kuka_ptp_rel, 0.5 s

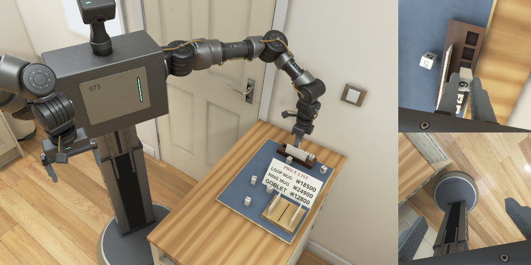R joints 154 25 -128 141 -43 32 -160, 336 -192 432, 0 0 -100, 0 -100 0, 110. L joints 73 86 -106 76 -58 6 106, 310 715 94, 0 0 -100, -40 92 0, 17. Torso joints 907. Base. Camera 1027 -174 1129, -65 35 -68, 47 88 0

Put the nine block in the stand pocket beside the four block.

R: PTP_REL {A1 -0.21, A2 -0.11, A3 -0.05, A4 -0.02, A5 0.02, A6 -0.21, A7 0.00}
L: PTP_REL {A1 2.56, A2 -2.07, A3 -7.47, A4 -1.95, A5 4.45, A6 1.89, A7 1.22}
L: GRIP(0.0)
SET_torso({t1 1.0})
